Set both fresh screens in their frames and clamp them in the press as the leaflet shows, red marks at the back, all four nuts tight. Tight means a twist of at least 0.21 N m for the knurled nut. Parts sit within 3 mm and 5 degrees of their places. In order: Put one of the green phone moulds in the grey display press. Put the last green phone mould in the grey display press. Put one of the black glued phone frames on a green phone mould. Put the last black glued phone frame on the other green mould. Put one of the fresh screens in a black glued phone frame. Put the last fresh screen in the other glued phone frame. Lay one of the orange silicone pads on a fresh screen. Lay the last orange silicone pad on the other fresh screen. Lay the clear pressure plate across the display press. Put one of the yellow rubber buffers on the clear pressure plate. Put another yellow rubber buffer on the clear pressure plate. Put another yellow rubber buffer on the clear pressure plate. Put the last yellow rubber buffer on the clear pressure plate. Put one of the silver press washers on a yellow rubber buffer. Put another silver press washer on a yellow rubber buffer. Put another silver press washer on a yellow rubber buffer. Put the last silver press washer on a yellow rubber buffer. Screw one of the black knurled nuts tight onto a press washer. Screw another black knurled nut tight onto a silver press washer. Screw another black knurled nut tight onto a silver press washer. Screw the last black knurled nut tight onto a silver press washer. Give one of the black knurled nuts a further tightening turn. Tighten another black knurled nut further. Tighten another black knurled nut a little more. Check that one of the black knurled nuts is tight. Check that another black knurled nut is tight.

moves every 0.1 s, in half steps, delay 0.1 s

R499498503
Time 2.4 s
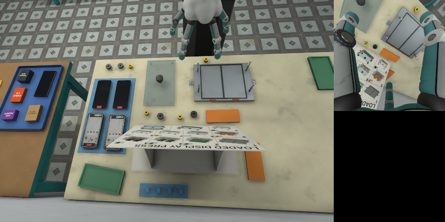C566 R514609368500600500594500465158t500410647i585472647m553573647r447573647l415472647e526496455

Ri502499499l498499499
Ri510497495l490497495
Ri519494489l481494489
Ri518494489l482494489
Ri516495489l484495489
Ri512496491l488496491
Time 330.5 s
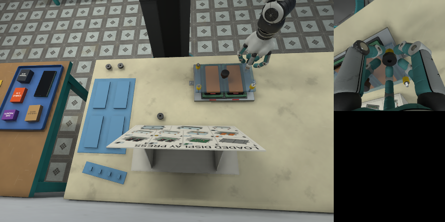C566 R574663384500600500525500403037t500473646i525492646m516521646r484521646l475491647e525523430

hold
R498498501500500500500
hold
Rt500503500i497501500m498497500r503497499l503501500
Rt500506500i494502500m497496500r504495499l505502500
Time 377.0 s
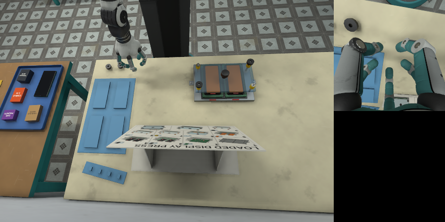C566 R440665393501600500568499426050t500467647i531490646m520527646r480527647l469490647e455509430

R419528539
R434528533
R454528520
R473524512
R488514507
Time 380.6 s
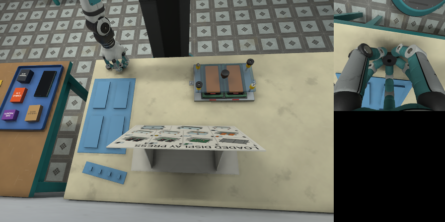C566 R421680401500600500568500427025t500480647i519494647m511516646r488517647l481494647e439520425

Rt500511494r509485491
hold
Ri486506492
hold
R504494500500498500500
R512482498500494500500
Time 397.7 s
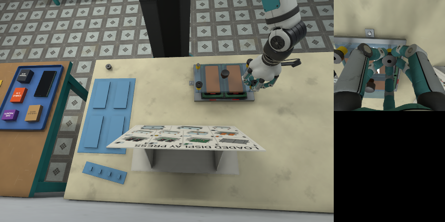C566 R573663356500600501410501457023t500480646i519493646m512516646r488515646l481495646e524535417

R499496503500606500500
R499496503500606500500
R499496503501606502500l516501492
R499496503500582500500
R499496503500540500500
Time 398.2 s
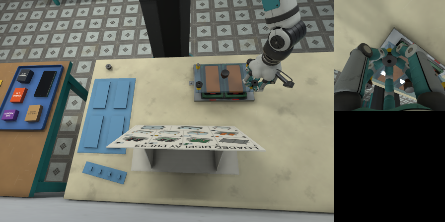C566 R573663356500600501417500556023t500480646i520493646m512515646r489515646l481494646e524534417

hold
hold
R499496503500496500500t500507496i488504493m492492495r507492495l512501494
R499496503500488500500t500502499i496502498m497497498r502497498l504500498
R499496503499464498500t500499500i501500500m501500500r500501500l499500500
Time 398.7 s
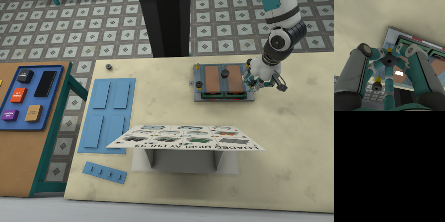C566 R573663356500600501417499556024t500480646i520493646m511516646r488515646l481494646e524535417

R498496501499438498500m501500500
R498496501500416500500t500499500i500499500m501500500r500501500l499500500
R498498501500402500500t500499500i500499500
R496498502501398497500t500497499i502498499m502502499r499502499l497499499
R496498502501398497500t500496500i504499500m503503499r499503499l496499500
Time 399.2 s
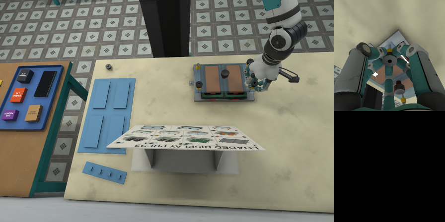C566 R573663356500600501400500491028t500478646i521493647m513518647r486517646l480494646e524535417

R498498501500396500500t500497500i503499500
R499498503500396500500i503500500
R499498503499398498500t500499501m501501501r499502501l498499501
R496496502499398498500t500499501i501500500m500501501
R496496502500398500500
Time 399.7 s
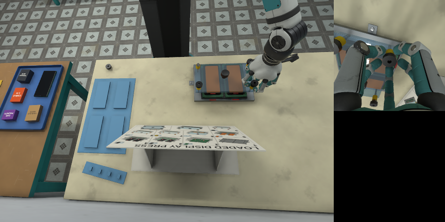C566 R573663356500600501452501413036t500474646i525492646m516521646r485520646l476492646e524535417

R499498503500398500500t500499500
R499498503499396498500
R498498501499396498500r499501500
R496498502500398500500l499500500
R497498504500398500500
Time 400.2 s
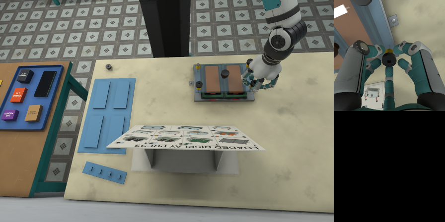C566 R573663356500600501554501416038t500473647i525492646m516522647r484522646l475492647e524535417

R499496503500398500500
R498496501500398500500
R498498501500398500500
R498498501499398498500
R499498503499396498500
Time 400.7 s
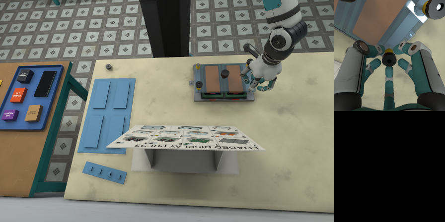C566 R573663356500600500599500487038t500473647i525492646m516522647r484522646l474492647e524535417

R497498504500396500500
R497498504500398500500
R498498501500398500500
R498496501500398500500
R497496504499398498500
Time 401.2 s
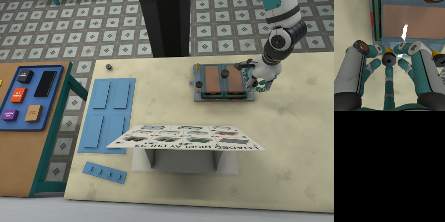C566 R573663356500600500566500575038t500473647i525492646m516522647r484522646l474492647e524535417

R497498504499398498500
R496498502500398500500
R498498501500396500500
R498498501499404498500
R498498501499440498500
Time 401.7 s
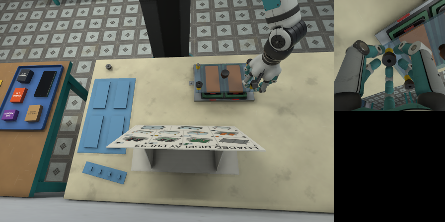C566 R573663356500600500476500597038t500473647i525492646m516522647r484522646l474492647e524534417

hold
R499496503500498500500
hold
Rt500502500i499500500m499499500r501499500l502500500
R496498502t500505500i496501500m497496500r503497500l505501500
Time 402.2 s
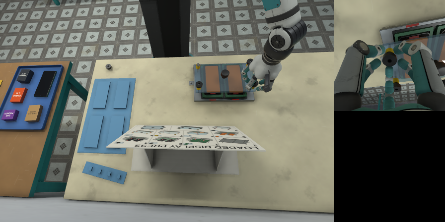C566 R573663356500600500460500591038t500473647i525492646m516522647r484522646l474492647e524534417

Rr505494500
Rt500505500i496502500m497496500r503497500l505502500
Rt500505500i495502500m497496500r502496500l506502500
Rm497496500r502496500
R497498504500502500500t500501499i499500499m499498499r500499499l503501498
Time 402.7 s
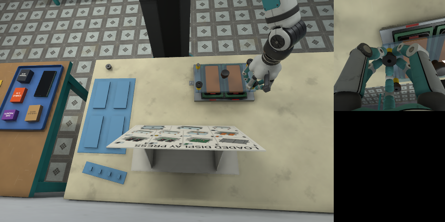C566 R573663356500600500460500592026t500479647i521494647m512517647r488517647l480493648e524534417

R497498504500516500500t500505497i493502496m495493495r504494496l509503495
R499498503500536500500t500510494i487504492m491488492r508490493l515505491
R499498503500566500500t500513493i484505491m489487490r509488492l518505490
R497496504500592500500t500512494m489487491
R497496504500602500500
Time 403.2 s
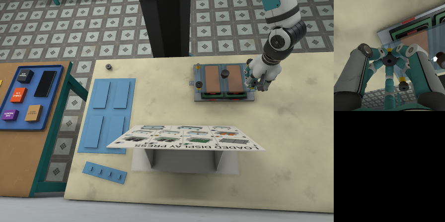C566 R573663356500600500506500600023t500480646i519494646m512515646r489515645l481494647e524534417

R496496502501606502500
R497496504501606502500
R497496504500606500500
R497496504500606500500
R497496504501606502500m489488491l518503490
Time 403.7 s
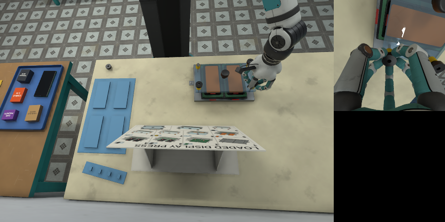C566 R573663356500600500587500549023t500480646i519494646m512515646r489515645l481494647e524534417

R497496504501606502500
R497496504500606500500
R497496504500606500500
R497496504500606500500
R497496504500606500500
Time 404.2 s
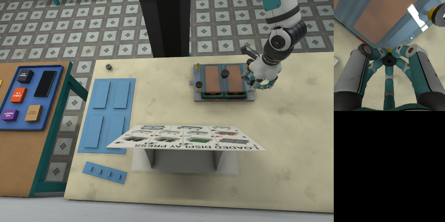C566 R573663356500600500593500462023t500481646i519494646m512516646r489515645l481494647e524534417

R497496504500606500500
R497496504502606499500
R497496504502606499500
R497496504501608502500
R499496503501606502500
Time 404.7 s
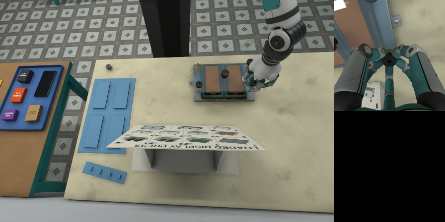C566 R573663356500600501518501402023t500481646i519494646m512516646r489516645l481494646e524535417

R499496503500606500500
R497496504500606500500i485503492r509490493l518502490
R499496503500606500500
R499496503500606500500
R499496503500606500500
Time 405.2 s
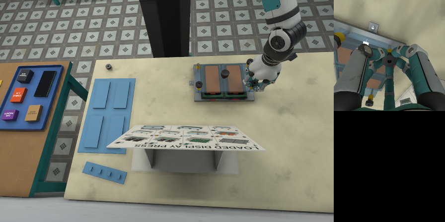C566 R573663356500600501420501440023t500481646i519494646m512516646r489516645l481494646e524535417

R499496503500606500500
R499496503500606500500
R499496503500606500500
R499496503500606500500
R499496503501600502500
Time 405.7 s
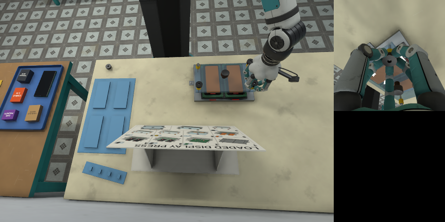C566 R573663356501600501406500535023t500481646i519494646m512516646r489516645l481494646e524535417

R499496503500562500500i485502492m488488491
hold
R497496504500502500500
hold
Rt500509495i489502494m490491493r506492495l513502493
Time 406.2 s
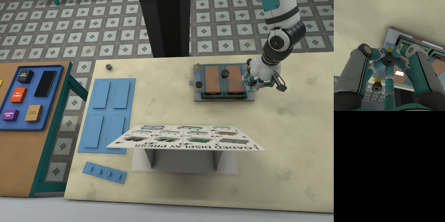C566 R573663356500600501419500559023t500481646i519494646m512516646r489516645l481494646e524535417

R499496503500498500500t500503498i496501498m497497498r502497498l505501498
R499496503500490500500t500499500i501500500m500501500r500501500l499500500
R499496503500464500500r500501500
R498496501499436498500t500499500m500501500r500501500l499500500
R498498501499416498500i500499500r500501500
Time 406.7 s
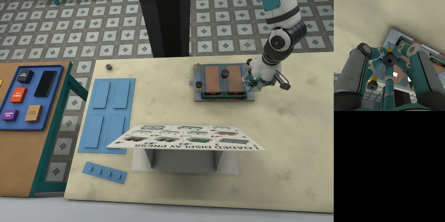C566 R573663356500600501407500536027t500479646i522494646m513518647r488517646l480493647e524535417

R496498502500404500500t500497500i502498500m502501500r499502500l497499500
R497498504500398500500t500495500i504497500m504504500r497505500l495498500
R498498501499398498500t500495500i504498500
R498498501499398498500t500497500i502499500m502503500r498503500
R496496502500398500500
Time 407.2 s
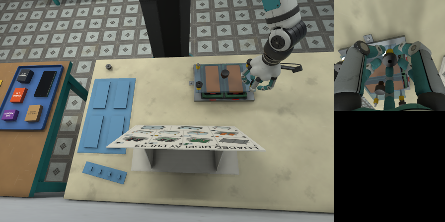C566 R573663356500600501416501446038t500473646i525492646m516521647r485522646l475492647e524535417

R497496504500396500500
R499498503501396497500r499500501
R498498501501398497500
R498498501500398500500
R498498501500398500500
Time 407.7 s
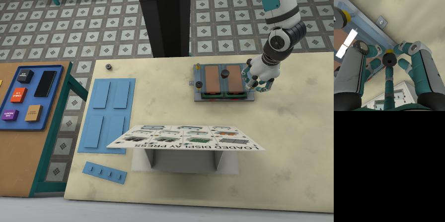C566 R573663356500600501498501400038t500473646i525492646m516522647r484522647l475491647e524535417

R499498503500398500500
R496496502499398498500
R497496504499396498500
R498498501499396498500
R499498503500398500500
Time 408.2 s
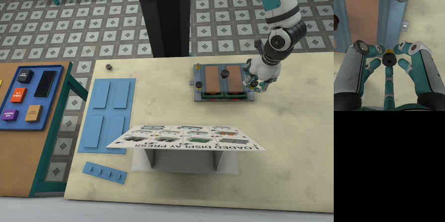C566 R573663356500600501582500442038t500473646i525492646m516522647r484522647l475491647e524535417

R498498501500398500500
R499498503500398500500
R496498502499398498500
R497496504499398498500
R496496502500398500500
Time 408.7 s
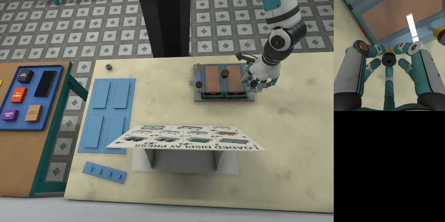C566 R573663356500600501590500543038t500473646i525492646m516522647r484522647l475491647e524534417

R499498503500396500500
R499498503499396498500
R498498501499398498500
R496498502500398500500
R496498502500398500500
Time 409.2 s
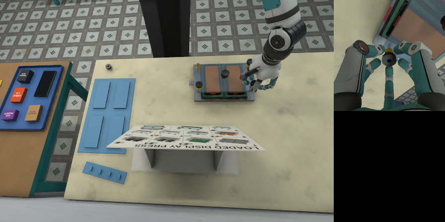C566 R573663356500600501524499597038t500473646i525492646m516522647r484522647l475491647e524535417

R499498503499398498500
R499496503499404498500
R498496501500440500500
R498498501500480500500
hold
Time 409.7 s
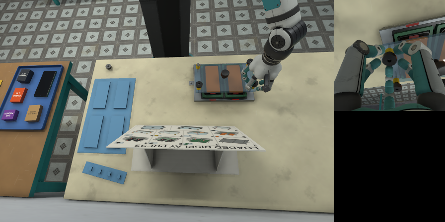C566 R573663356500600501460499592038t500473646i525492646m516522647r484522647l475491647e524535417

hold
R497496504500500500500t500501500i499500500m499498500r502498500l502501500
R496496502t500505501i496501501m497496500r504496500l505502500
Rt500505501i493503501r504495500l505502500
Rt500505500i496502500m496496500r503495500l505502500
Rt500506500i494502500m496496500r503495500l505502500
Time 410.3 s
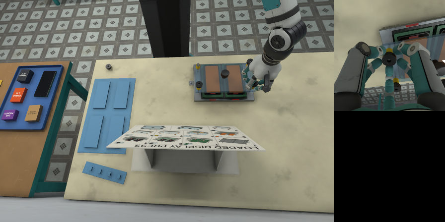C566 R573663356500600501460499592030t500477647i521493647m514519647r487518647l479493647e524535417

Rt500503498i496501498m498498498r502497498l503501498
Rt500506497i490503495m496494496r505493495l509503495
Rt500509495i487504493m494491494r507490493l512504493
R499496503500502500500
R497496504500516500500t500508496l512503494
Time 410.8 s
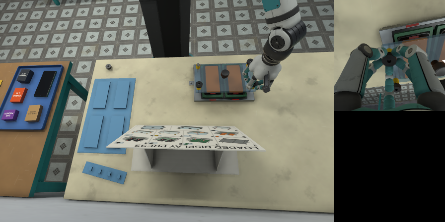C566 R573663356500600501461499592024t500480646i520494647m512516646r488516646l480494646e524535417

R497496504500536500500
R496496502500566500500m494493495
R498496501500592500500t500509495i486504492m493492494r507490493l513503493
R499496503500602500500t500510494i485505491m492491493r508488492l515503492
R497496504500606500500t500511494i483505490m491489493r509487491l517503491
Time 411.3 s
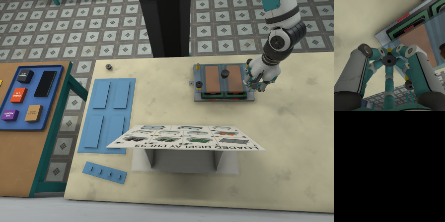C566 R573663356500600501516499599023t500480646i519494646m512516645r489516646l481495646e524535417

R496496502500606500500m491490493
R498496501501606502500
R496496502501606502500
R496496502500606500500
R497496504500606500500
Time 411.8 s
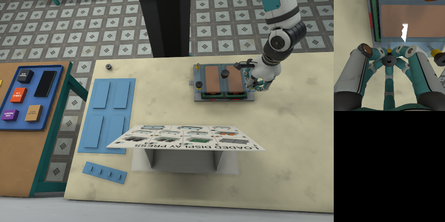C566 R573664356500600501592500540023t500480646i519495646m511516645r488516646l481494646e524535417

R497496504501606502500
R496496502501606502500
R496496502501606502500
R497496504500606500500
R497496504500606500500
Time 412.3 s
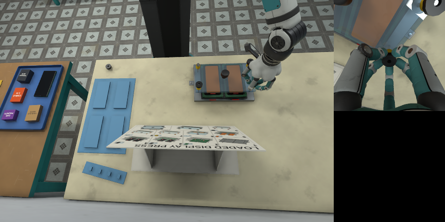C566 R573664356500600501583501444023t500481646i519495646m511516645r488516646l481494646e524535417

R497496504500606500500i483503491m492490494l517502491
R497496504501606502500
R497496504501606502500
R497496504500606500500
R497496504500606500500
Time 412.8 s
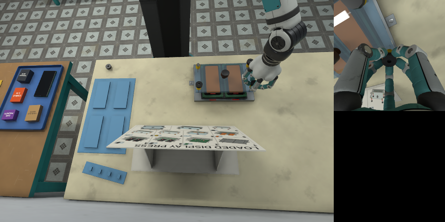C566 R573664356500600501497501400023t500481646i519495646m511516645r489516646l481494646e524535417

R497496504500606500500
R497496504500606500500
R497496504500606500500
R497496504500606500500i482503490m491491493r509488492
R497496504501606502500
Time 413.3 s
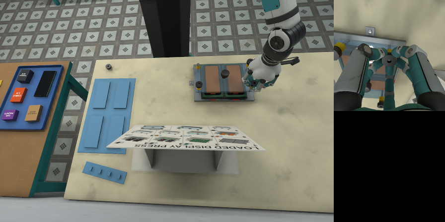C566 R573664356500600501414501448023t500480646i519494646m512515645r489516646l481494646e524535417

R497496504501606502500
R499496503500606500500
R499496503500606500500
R499496503500598500500
R499496503500560500500
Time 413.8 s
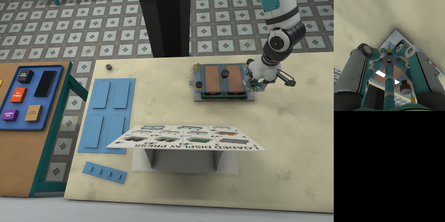C566 R573664356500600501410500544023t500480646i519494646m511515645r489516646l481494646e524535417

R499496503500522500500
Rt500510496i485502492m492494496r508490494l515500493
Rt500508496i487502493m494496497r506492495l512500494
Rt500506497i490501495m495497498r505494497l510500496
R497494504t500502499i496501499m498499499r502498499l503500499
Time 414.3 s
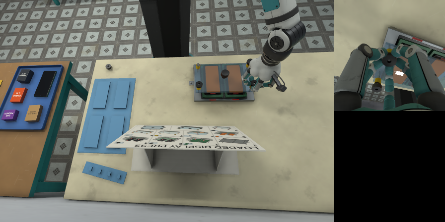C566 R573664356500600501420500559024t500480646i519494646m511516646r489516646l481494646e524535417

Rt500500499i499500500m500500499r500500499l500501500
R499494503t500500499i500500499l500500499
R498490501t500500499i500500499m500500499r500500499l499500499
R498484501500496500500t500499500i500500499m500501500r499501500
R496478502500492500500t500497500i502499500m501502500r498502500l497499500
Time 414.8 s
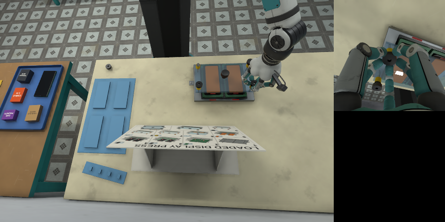C566 R573662356500600501419500558027t500478646i521494647m513517646r488517646l479494646e524534417

R497474504500482500500t500493500i507497499m504506500r495506500l494497500
R499472503500466500500t500492501i508497500m505506501r495507501l493497501
R498482501499438498500i506498500m504505501
R496494502499410498500
R496498502500398500500t500499500l498499500
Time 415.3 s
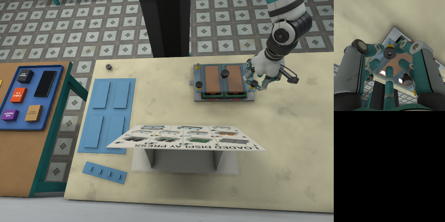C566 R573658356501600501401500515043t500470647i529491646m517523646r483524647l472491647e523531419

R499498503500396500500m501501500
R499498503500398500500
R498498501499398498500
R498496501499396498500
R496496502500396500500
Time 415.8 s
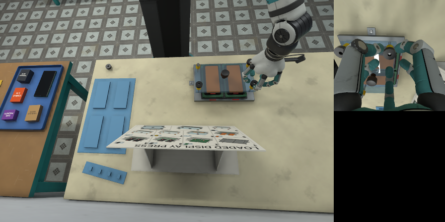C566 R573658356500600501432501426045t500470647i529491646m518524646r482524647l471490647e523531419

R497498504500396500500
R499498503502396499500
R499498503502396499500
R496498502499398498500
R496498502499398498500
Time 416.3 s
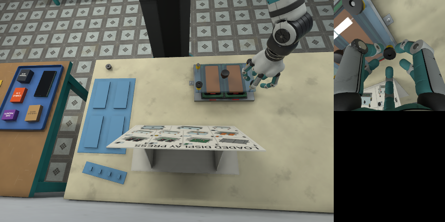C566 R573658356500600501533501406045t500470647i529491646m518524646r482524647l471490647e523532419

R498496501500396500500
R498498501500396500500
R499498503499404498500
R497498504499440498500
R497496504500478500500
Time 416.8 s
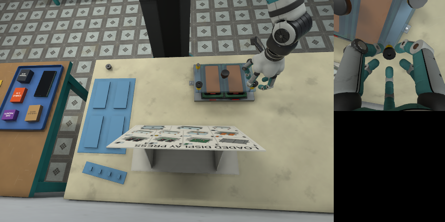C566 R573658356500600501588500453045t500470647i529491646m518524646r482524647l471490647e523531419

hold
R498498501
R496496502t500498500i501499500m501501500r499501500l499500500
R487486505t500497500i502499500m501502500r498502500l498499500
R471478509
R448476517500498500500
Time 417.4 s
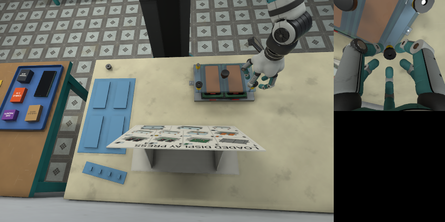C566 R570655357500600501589501455049t500467647i530490646m519526646r481526647l470490647e521529420

R428480522500496500500l499500500
R411486525500496500500
R399492527500496500500
R395496529500496500500
R396498530500496500500
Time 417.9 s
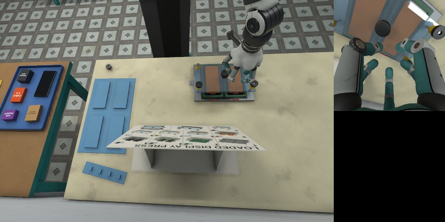C566 R549653363500600501591500458050t500467647i531490647m519526646r481526647l469490647e508517424

R396500530501496502500
R393502530501496502500
R393504530499494503500
R395506529498494501500
R398506529500496500500
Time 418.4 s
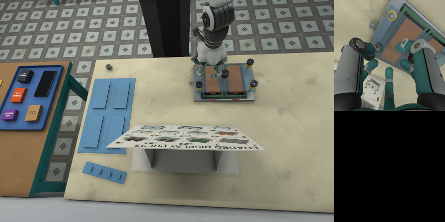C566 R521654370500600500593500462050t500467647i531490647m519526646r480526647l469490647e495509428

R396506530501496502500
R396508530501496502500
R395508529498496501500
R395510529498496501500
R396510530501496502500
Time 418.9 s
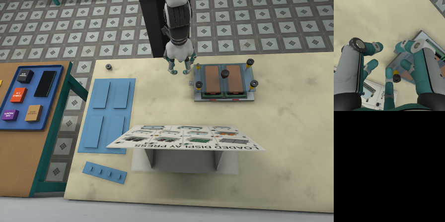C566 R492656378500600500594500466050t500467647i531490647m519526646r480526647l469490647e483506430

R396510530501496502500
R397510528499494503500
R396512530
R396514530501496502500
R395514529500496500500
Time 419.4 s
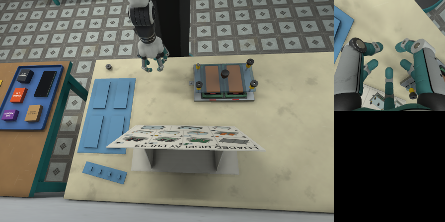C566 R464660385500600500595500470050t500467647i531490647m519526646r480526647l469490647e469506430

R397514528498496501500
R397514528499496503500
R397516528501496502500
R397518528501494502500
R397520528
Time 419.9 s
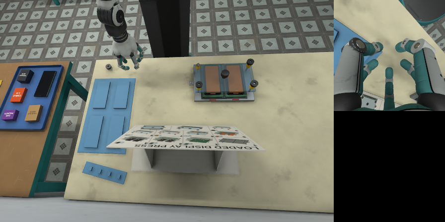C566 R436664392501600500597499474050t500467647i531490647m519526646r480526647l469490647e453509431

R399520527499496503500
R403522527499496503500
R416522525501496502500
R429522520501496502500
R448522514
